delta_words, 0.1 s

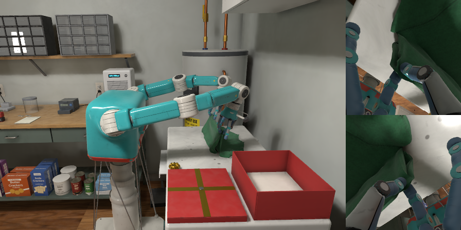R 239 413 1065, -32 95 0, -95 -32 -1, 0, tips 0 -3 124, 75 0 122, 0 8 123, -76 0 122. L 234 410 1347, -32 95 -1, 95 32 2, 0, tips 0 3 123, 75 0 122, 0 -10 124, -75 0 122. Base. Camera 529, 0 29 96, 100 2 0

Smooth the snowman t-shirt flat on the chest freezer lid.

R right 5 down 12 near 1 tipright 1t500536462i500500501m500456445r500500500 L right 5 down 13 away 1 tipright 1t500464463i501500499m500546443r500500500 B500500500
